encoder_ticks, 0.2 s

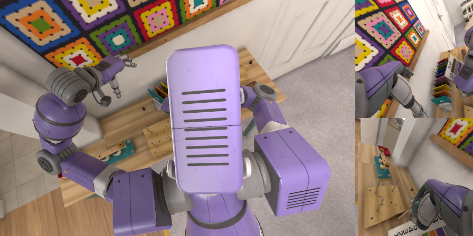R joints 81 18 -62 130 47 -91 37, 365 85 178, 0 3 -100, 58 81 3, 0, tips 17 37 105, 19 53 108, 7 46 63, -10 43 56. L joints 107 60 -34 123 -92 94 -159, 441 198 406, 17 0 -98, -81 58 -14, 96, tips 15 12 123, 21 -106 124, 4 -106 125, -13 -107 122. Torso joints 426. Base. Camera 59 5 926, 36 8 -93, -19 -97 -16
2975,2256,1346,3525,2581,1013,2465,0,17,37,105,19,53,108,7,46,63,-10,43,56,3264,2735,1658,3446,1003,3112,244,96,15,12,123,21,-106,124,4,-106,125,-13,-107,122,426,0,0,2048

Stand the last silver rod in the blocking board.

2968,2195,1283,3441,2508,1077,2448,0,18,43,102,20,46,104,7,45,63,-10,43,56,3262,2736,1658,3447,1002,3110,244,96,15,12,123,21,-106,124,4,-106,125,-13,-107,122,427,0,0,2048
